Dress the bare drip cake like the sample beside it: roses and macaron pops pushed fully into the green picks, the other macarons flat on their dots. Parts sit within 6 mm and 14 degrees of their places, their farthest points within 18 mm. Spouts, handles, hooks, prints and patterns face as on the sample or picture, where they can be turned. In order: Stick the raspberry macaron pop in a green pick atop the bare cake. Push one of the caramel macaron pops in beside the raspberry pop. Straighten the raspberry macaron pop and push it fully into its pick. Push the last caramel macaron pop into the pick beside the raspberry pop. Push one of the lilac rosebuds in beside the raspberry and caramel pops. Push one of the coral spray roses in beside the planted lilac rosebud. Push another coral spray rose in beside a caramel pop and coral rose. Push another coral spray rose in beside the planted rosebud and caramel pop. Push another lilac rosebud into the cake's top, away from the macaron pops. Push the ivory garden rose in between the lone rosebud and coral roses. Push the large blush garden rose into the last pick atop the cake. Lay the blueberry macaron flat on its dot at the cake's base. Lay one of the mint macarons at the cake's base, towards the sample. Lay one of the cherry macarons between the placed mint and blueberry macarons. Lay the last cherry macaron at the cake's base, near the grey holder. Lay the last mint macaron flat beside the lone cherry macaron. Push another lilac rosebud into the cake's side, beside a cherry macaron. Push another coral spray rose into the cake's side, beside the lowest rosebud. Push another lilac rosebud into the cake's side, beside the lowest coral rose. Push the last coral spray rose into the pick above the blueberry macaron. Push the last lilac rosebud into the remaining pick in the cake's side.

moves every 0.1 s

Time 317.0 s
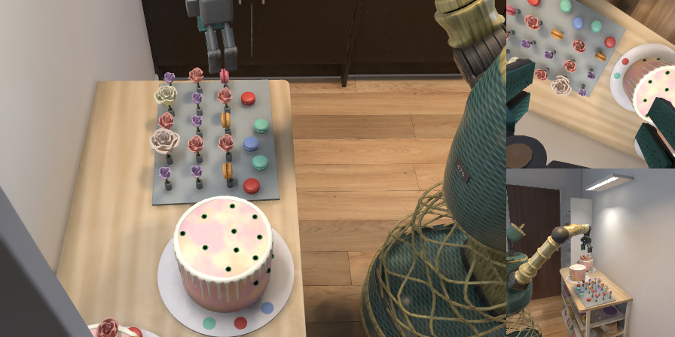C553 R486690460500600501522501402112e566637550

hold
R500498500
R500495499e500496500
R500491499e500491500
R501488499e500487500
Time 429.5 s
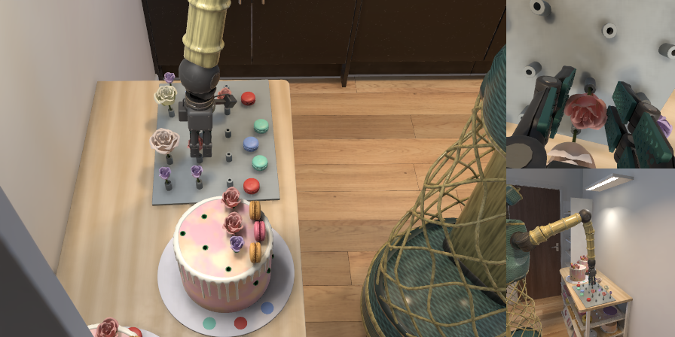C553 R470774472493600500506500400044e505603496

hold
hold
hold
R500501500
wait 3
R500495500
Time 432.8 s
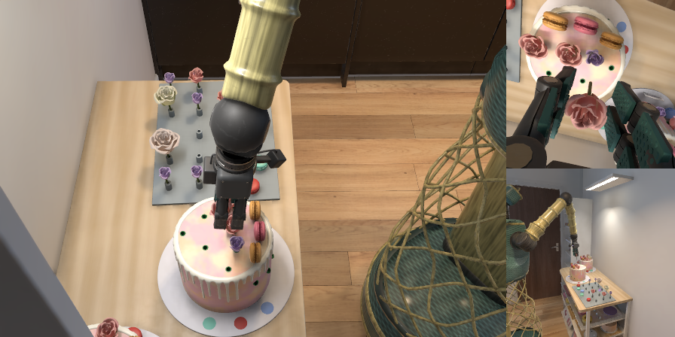C553 R493718384489599500502500400043e536567453

R509522465e500516463
R505533480500500501500e496520468
R502530493
R501520499
R500508501
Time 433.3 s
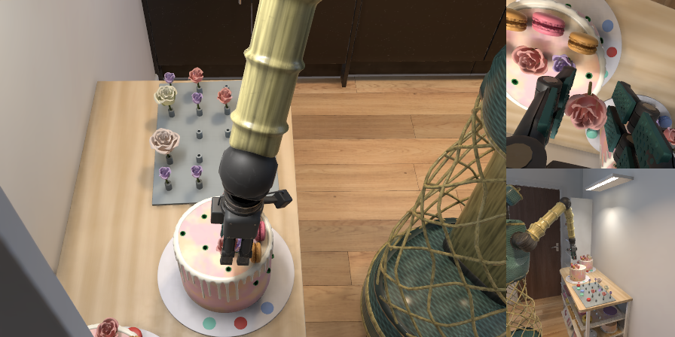C553 R495731376488599500502501400043e535575438

hold
hold
R500500500
R500501500
R498506501500501500500
R496512502
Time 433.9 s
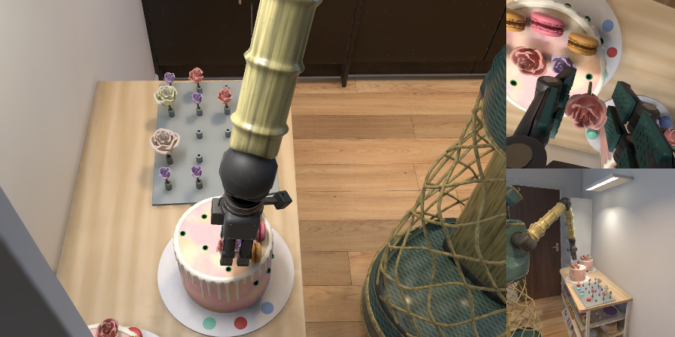C553 R494732376488599500502500400043e534576437

R497515501
R499514500
R500512500
R501510499
R500507500
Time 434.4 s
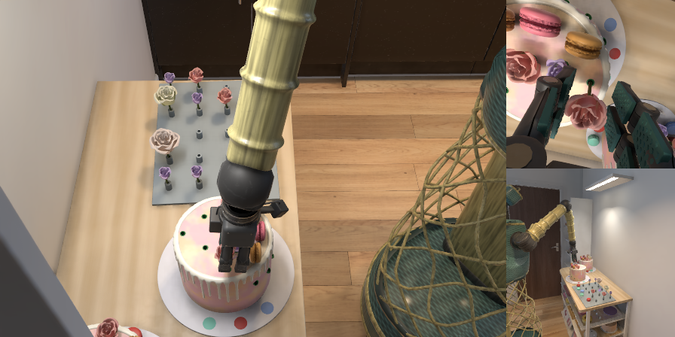C553 R493739377488599500502500400043e532581433

R500506500
R500504500
R500502500500500499500
hold
hold
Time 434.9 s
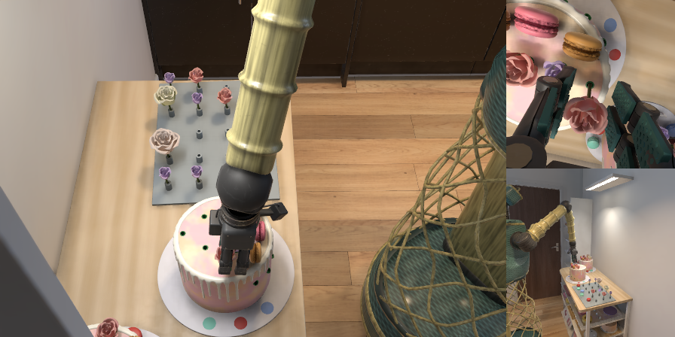C553 R493741377488599500502500400043e531582433

hold
R501500500
R501500500500500500505
hold
hold
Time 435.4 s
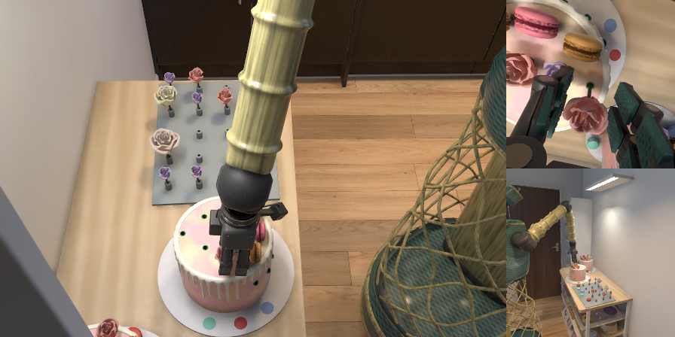C553 R493741377488599500502500400048e531582433

hold
R500495500500500499500
R501483500500500497500e492495522
R498475500499500494500e487494534
R492476501499500492500e480502538
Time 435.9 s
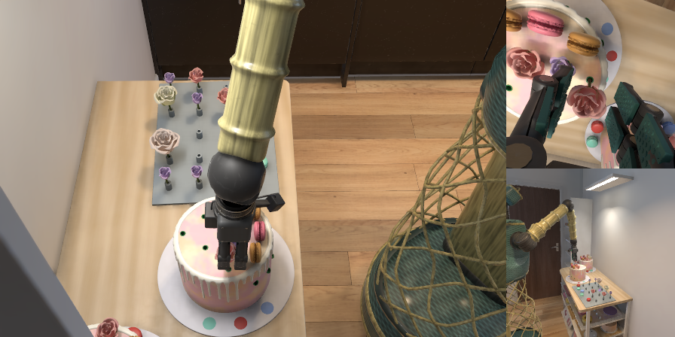C553 R493735377493600500502500400048e528580441

R489482500500500492500e480507533
Re488506518
R498498499
hold
R502499500499500500460
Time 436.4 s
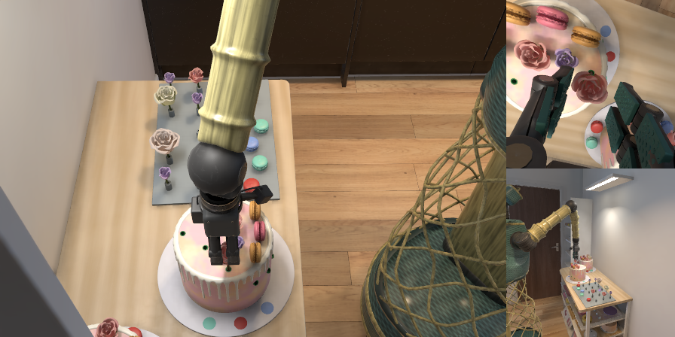C553 R490730377500600500502500400048e523582449

R501500500499500500460
R499501500500500500461
hold
hold
hold
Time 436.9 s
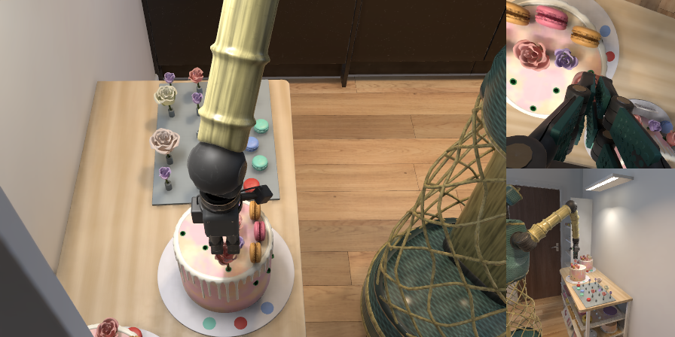C553 R490731377500600499502499400004e523583450

R501503500
R500511500
R500519500
R500521500
R500521500
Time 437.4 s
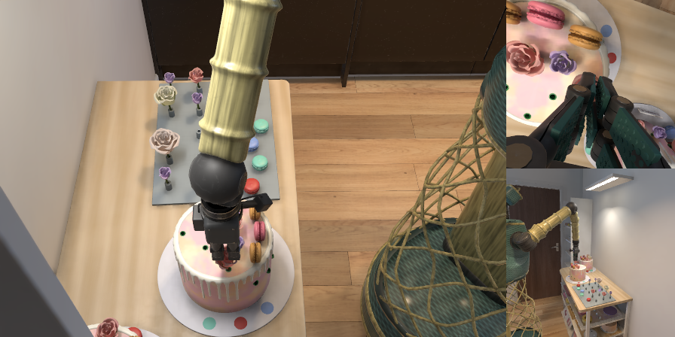C553 R490737377500600499502499400004e521586447

R500518500
R500512500
R500506500
hold
hold
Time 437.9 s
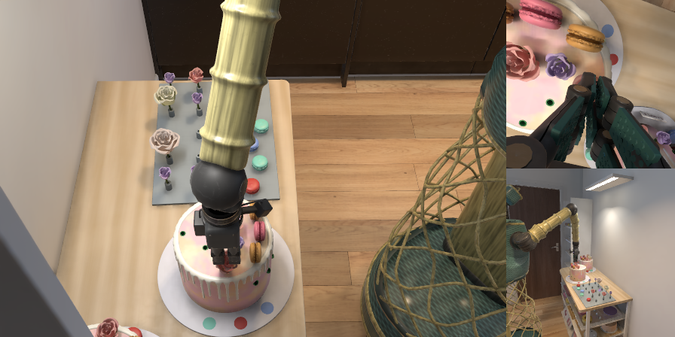C553 R490741377500600499502499400003e520589445

R500496500500500500510
R500487500
R500478503
R499474510500500501528e505483519
R495479526
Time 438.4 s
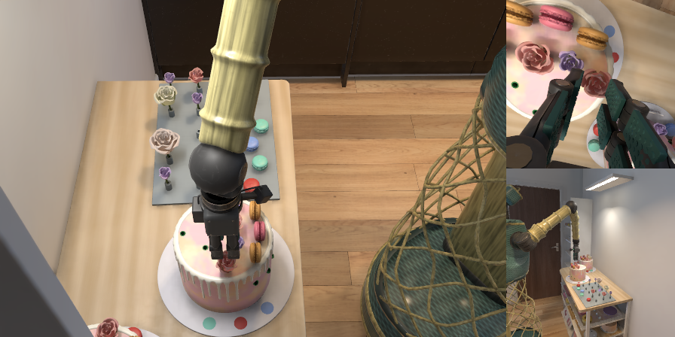C553 R490732380499600499502499400038e522583449

R490487541500499501500
R489496550
R489501552500499501500e497493536
R489503552e496495536
R489505552501499501500e497497534
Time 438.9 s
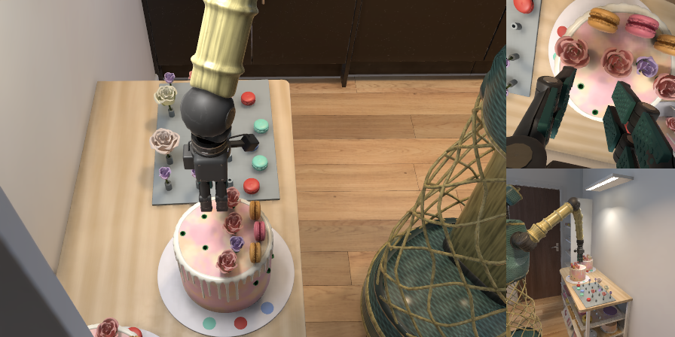C553 R484731405498600499503499400043e521578469

R489505550501499501500e498497532
R490505550501499501500e498498533
R489505551
R489507551500499501500
R490513549500499502500
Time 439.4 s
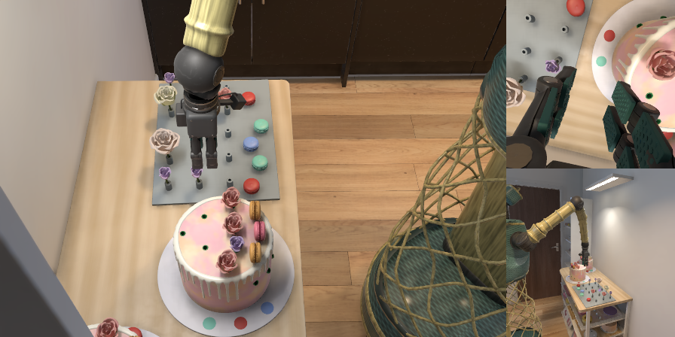C553 R477735436496600499505499400043e520577488

R490521545e494509520
R492532537501499501500e488518510
R494541528501499501500e483524497
R496544516e482526484
R499541507e483525477
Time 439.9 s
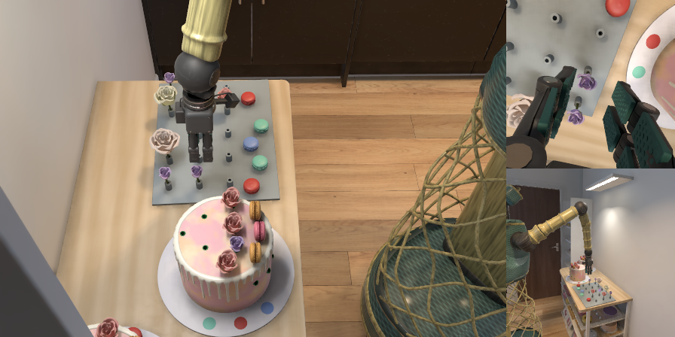C553 R473755451495600499506500400043e513588492

R500530502e488519480
R501518500500500501500e493512486
R500507499e497505493
Re499501498
R500499499
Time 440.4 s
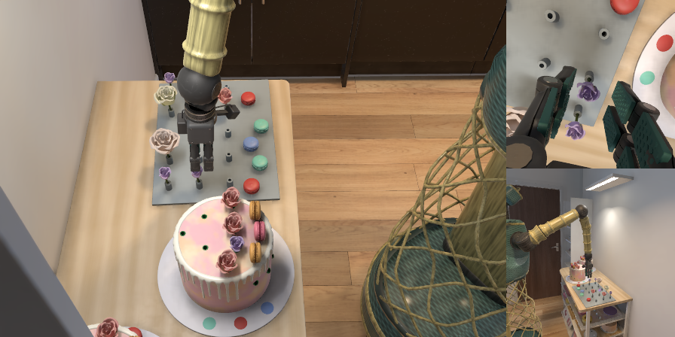C553 R473762452494600499506500400043e509594486

R501500500
R501501500
R500506500
R499513500
R498523500
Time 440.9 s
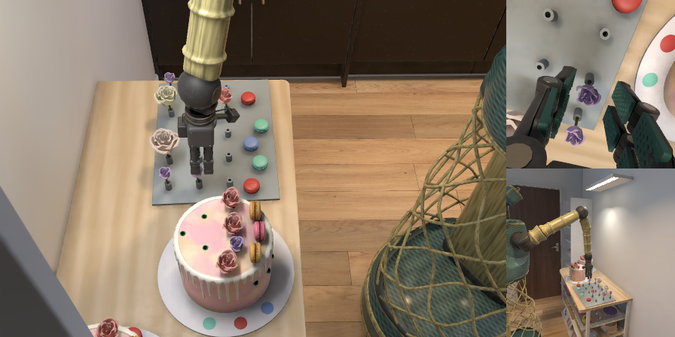C553 R473766452494600499507500400043e508596484

R498530500
R498525499e491520487
R499515499e495512491
R501505500500500501500e498505495
hold
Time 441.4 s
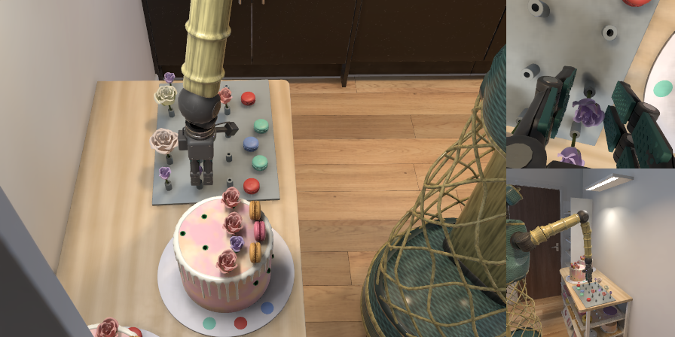C553 R472775452494600500507500400043e504604479

hold
R500500499500500500492
hold
hold
hold
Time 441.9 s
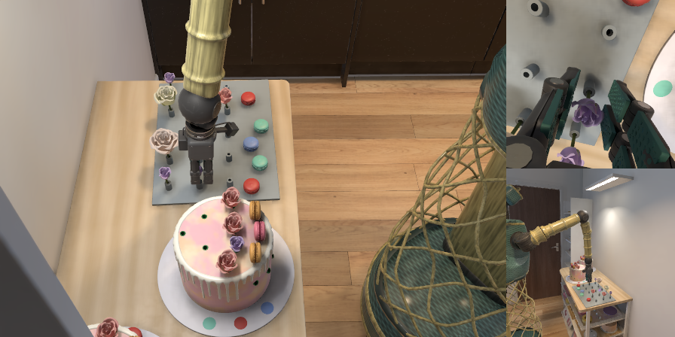C553 R472775451494600499507500400035e504604479

hold
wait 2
R500500500500500500497
hold
hold
R500500500
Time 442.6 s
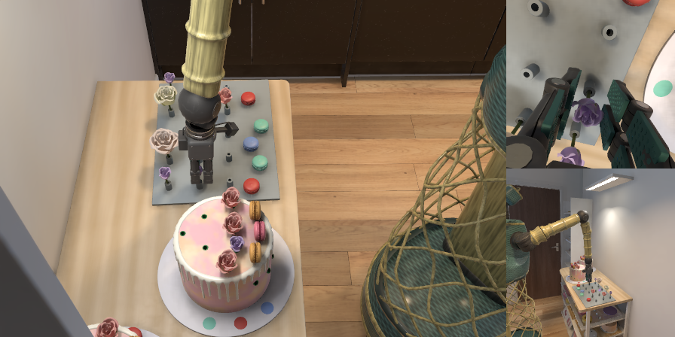C553 R472775451494600499507500400033e504605479

hold
hold
R500495500
R500489500
R500484499
R500481499
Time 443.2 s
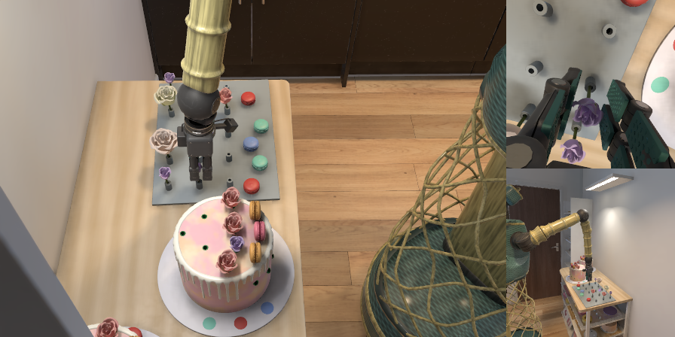C553 R472772452494600499507500400032e505602481

R499479499
R499478500
R499473499e510482515
R500467497e513478517
R501459491e516473515
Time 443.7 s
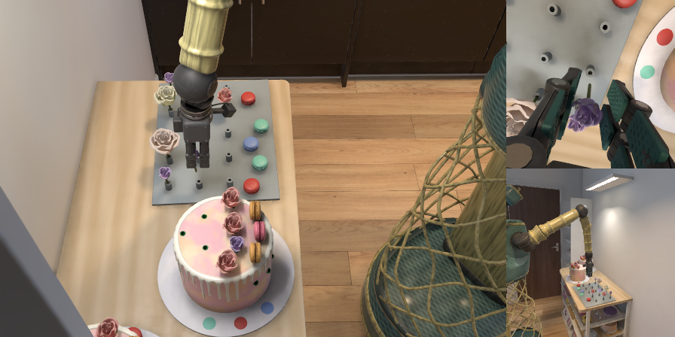C553 R471758451493600499506500400032e511592488

R501454484500501501500e519471510
R500456473e518473499
R500464465501501501500e514480489
R498472456501501501500e509486479
R499481452500501501500e506493472
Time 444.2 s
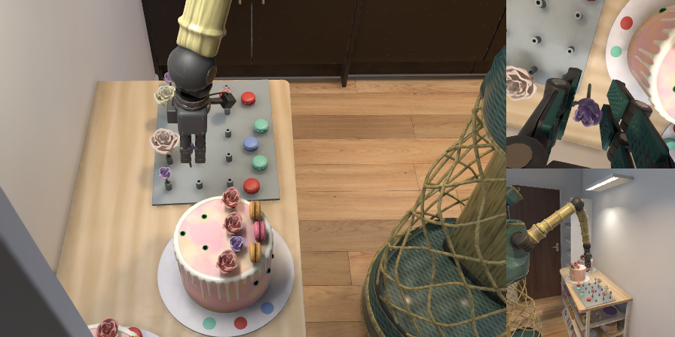C553 R471738438491600500505500400032e519579486

R499486449500501501500e504496467
R500488448500501502500e504499466
R499488448e504500467
R500489450499501501500e504502468
R499491453499501501500e503503470
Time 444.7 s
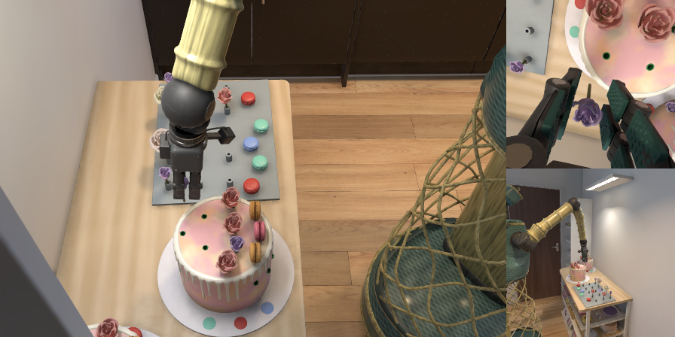C553 R471730408489599500503501400032e521578467

R499495460e502504474
R500503476e500506482
R501509491e498507490
R499507500e498504497
Re499501500
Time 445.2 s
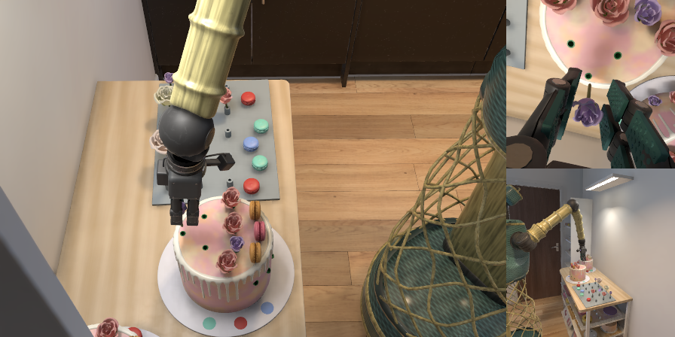C553 R470731396488599500502500400032e521581458

R501500501500500501500e499500501
Re500500501
hold
R500501500
R499508501500501500500
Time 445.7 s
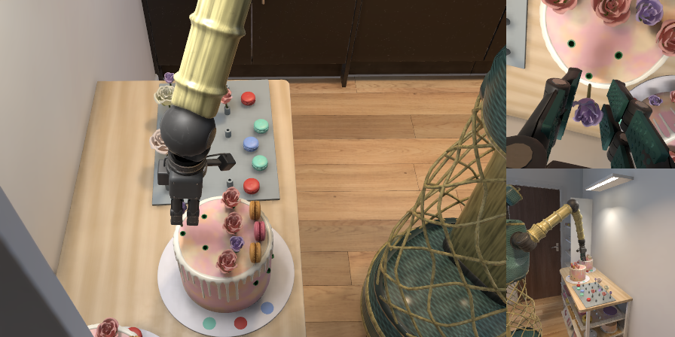C553 R471731396488599500502500400032e521581458

R498516501
R499518500
R500515499
R501512500
R501509501
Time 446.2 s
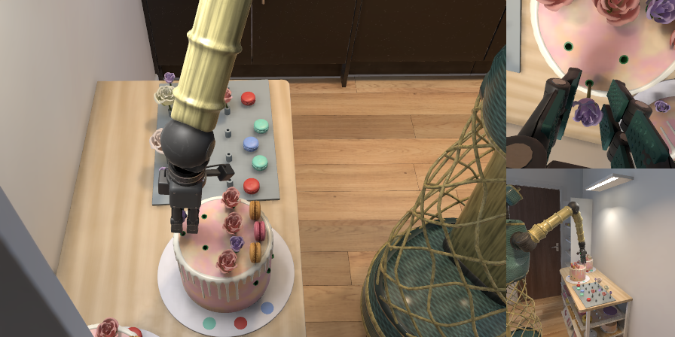C553 R470740397488599500501500400032e519586454

R501507500
R500506500
R500504500
hold
hold
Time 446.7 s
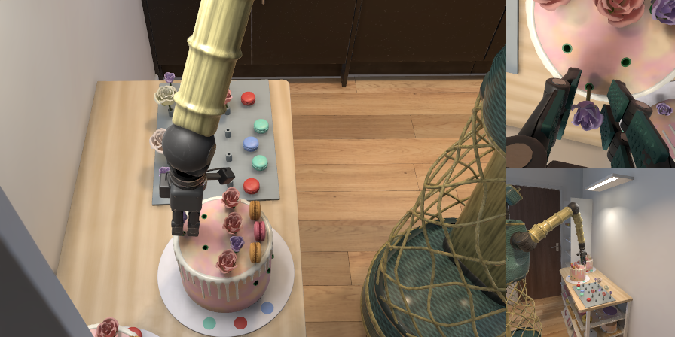C553 R470742397487599500502500400033e519587453

R501501500500500499504
hold
R500498500
R500487500500500498500
R500477499500500495500
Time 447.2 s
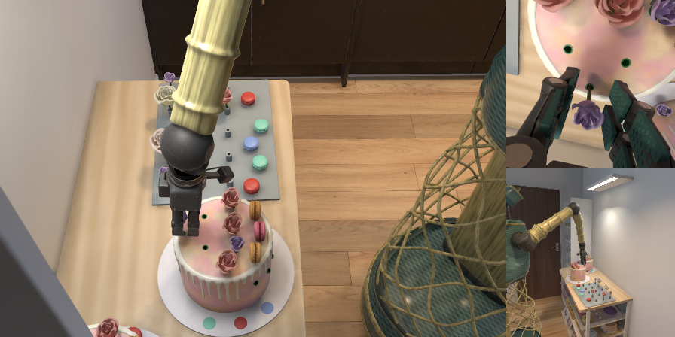C553 R470740397490599500502500400037e518587455

R494476500500500492500e489504534
R487481501500500492500e485511533
R489490501500500494500e490509520
Re496504506
hold
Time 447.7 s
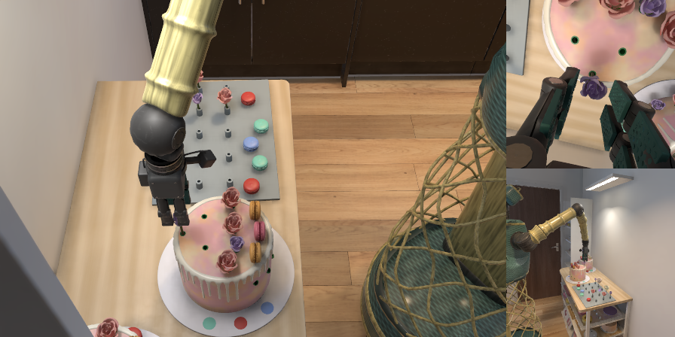C553 R466733397500600500502500400037e513589467

R503498498500500501471
hold
hold
R499501500
hold
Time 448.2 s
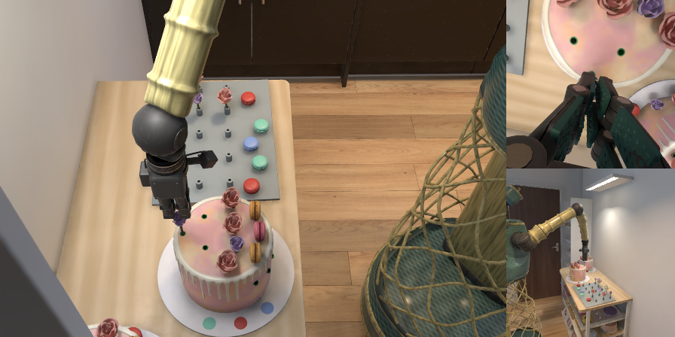C553 R466732397500600500502500400005e514589467

hold
R501501500
R500509500
R500517500
R500522500
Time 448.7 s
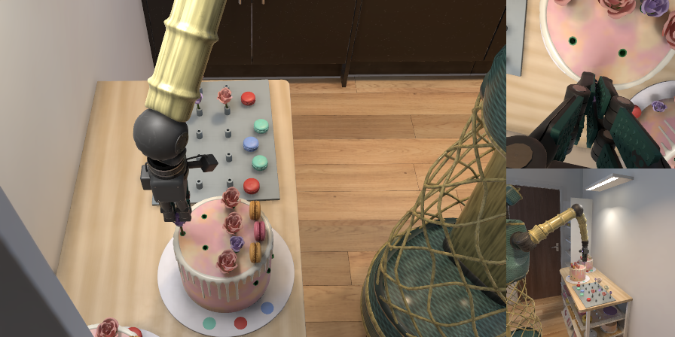C553 R466736397500600500502500400005e513591465

R501522500
R501519500
R500514500
R500508500
hold
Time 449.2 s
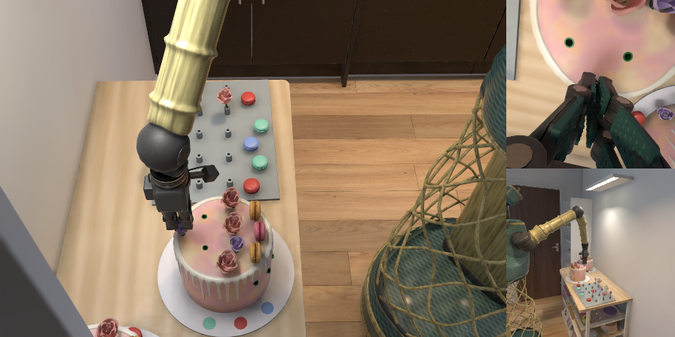C553 R467743397500600500502500400004e511595463

hold
R499504500
hold
hold
R500496500500501500510
R500488500e502494509
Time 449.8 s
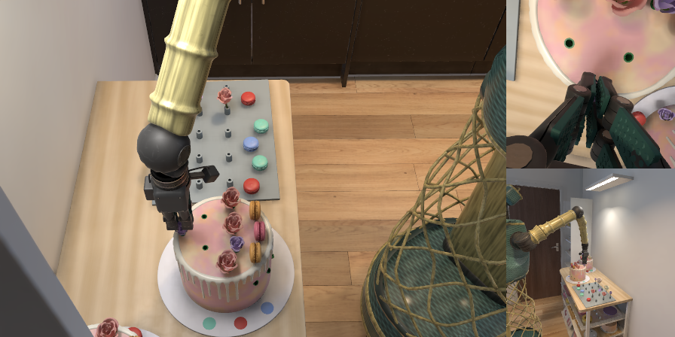C553 R467743397500600500501500400005e511595463

R499478503e504488515
R499475511499499500540e506484517
R498481527499499501540e505484525
R495492543500499501540e503488533
R493501551500499501523e501493535
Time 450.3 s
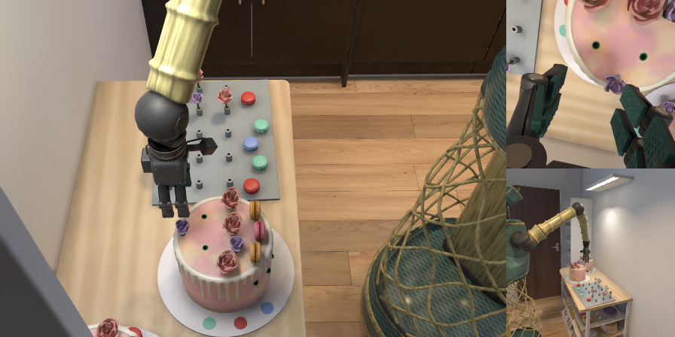C553 R465734408499600499502499400067e513588475

R493507552e500497534
R494509551501500501500e499500534
R495510550501499502500
R494509550
R494510551
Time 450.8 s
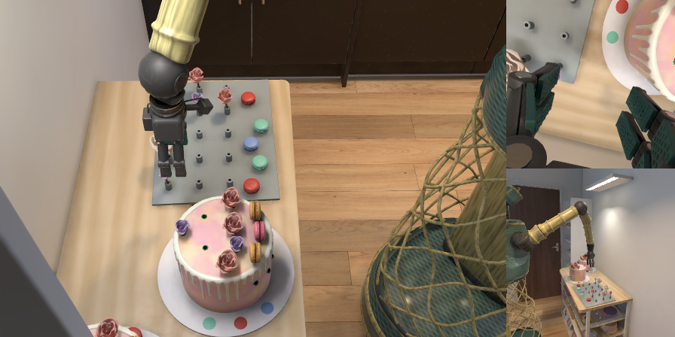C553 R461738436496600499504500400074e513587494

R493510551500500501500e501504534
R493510551500499502500e502505534
R494510551e503505533
R494509550501500502500e504506533
R494510551e504507533
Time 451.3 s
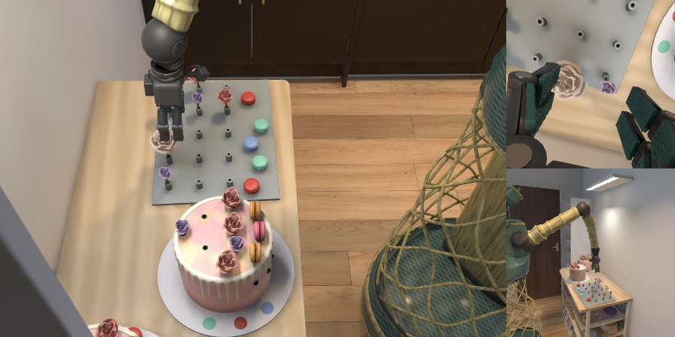C553 R457744465494600499505499400074e515590513

R494510551501499501500e505508533
R494510551500499501500e506508533
R494510551500499502500e507509534
R494509551e508510535
R494509550501500501500e508512532
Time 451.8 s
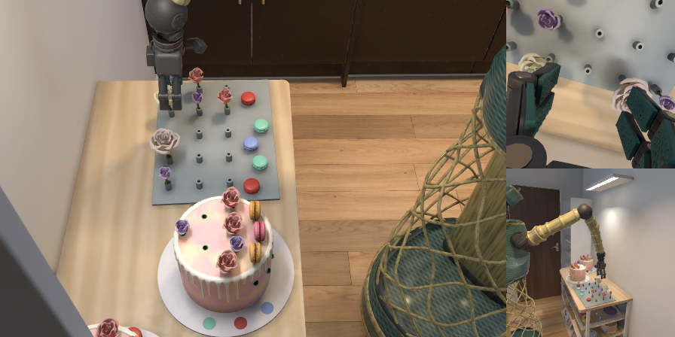C553 R453749493492600499506499400074e518596534

R494510546501499501500e507512529
R495511538e506512524
R497512522501500501500e500511512
R498512508e496508501
R499506500e496503496
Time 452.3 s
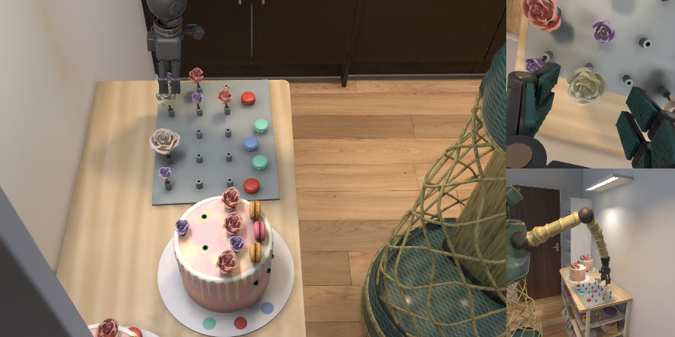C553 R450756510491600499507500400074e520603544

Re498501497
R502498497
hold
hold
hold
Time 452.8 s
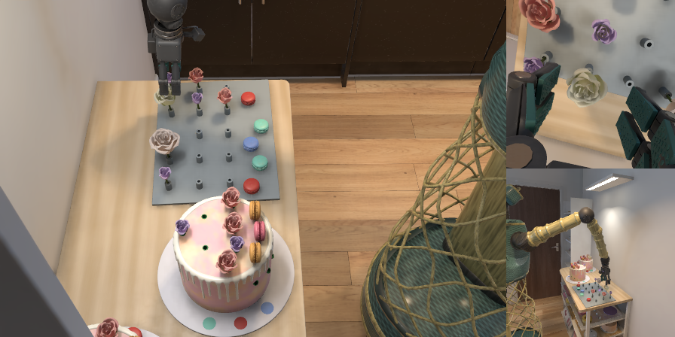C553 R451756510490600500507500400074e519602543

hold
hold
hold
R500505501
R500510501
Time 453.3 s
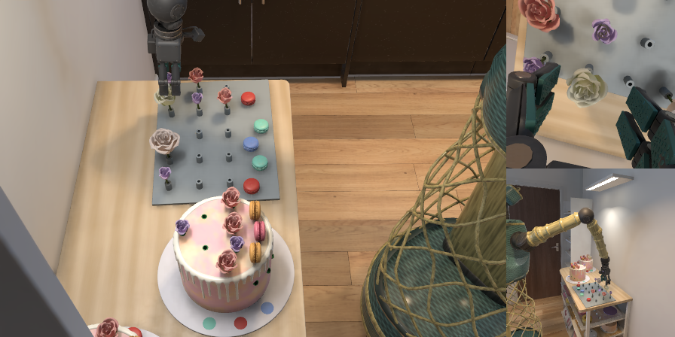C553 R450757510491600500507500400074e519603543

R500518501
R499524502499500500500
R498527502
R498526502e490520497
R499519500500501501500e492514496
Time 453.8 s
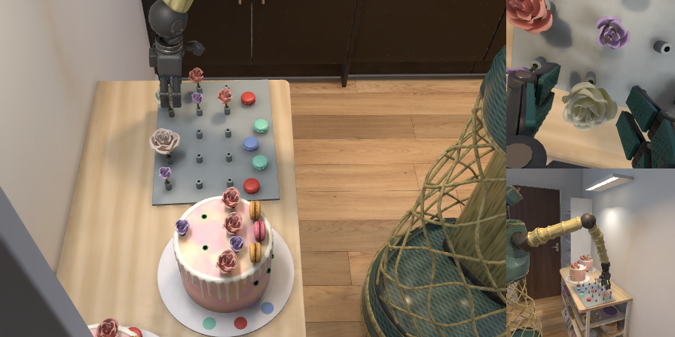C553 R449770511491600499507499400074e514613542

R500510499
hold
hold
hold
R501499499500500500489
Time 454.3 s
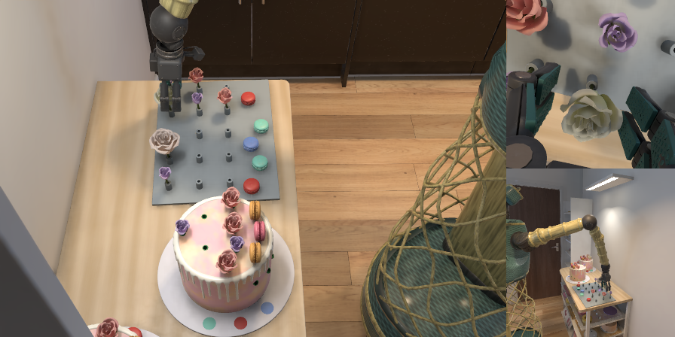C553 R449773511490600499506499400074e513614541

hold
hold
hold
hold
hold
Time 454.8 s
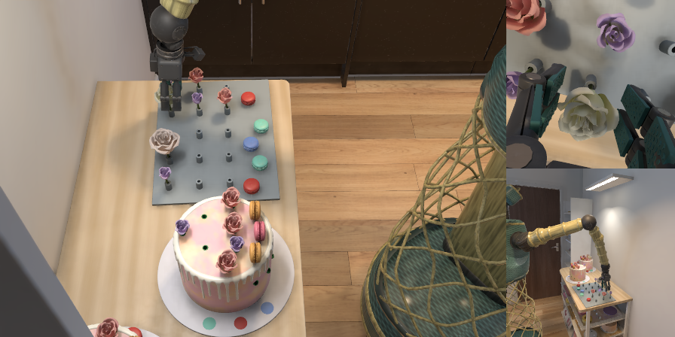C553 R449773511490600499506499400063e513615542

R500500500500500500497
R501500499
hold
R501500499
hold
